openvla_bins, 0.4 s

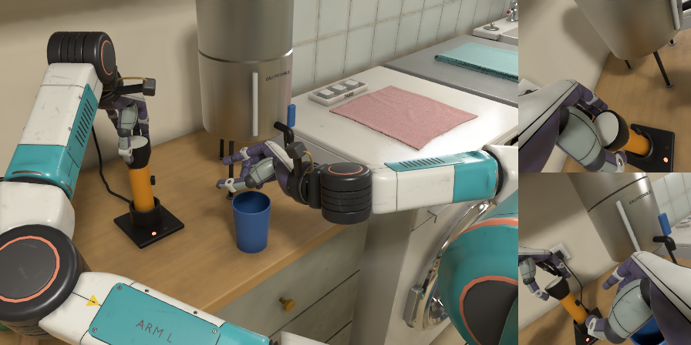R -53 -2 775, -93 24 29, 8 -62 78, 26, tips 15 17 122, 15 78 123, 7 37 87, -8 31 78, -18 32 70. L -222 -51 827, 0 85 53, -7 52 -85, 66, tips 15 -6 122, 21 -88 123, 4 -88 123, -12 -88 120, -27 -89 104. Camera 581, 0 -85 -53

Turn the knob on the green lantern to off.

128 128 128 128 128 128 70 128 128 128 128 128 128 128 128 128 128 128 128 128 128 128 128 104 113 128 128 128 182 128 128 128 128 128 128 128 128 128 128 128 128 128 128 128
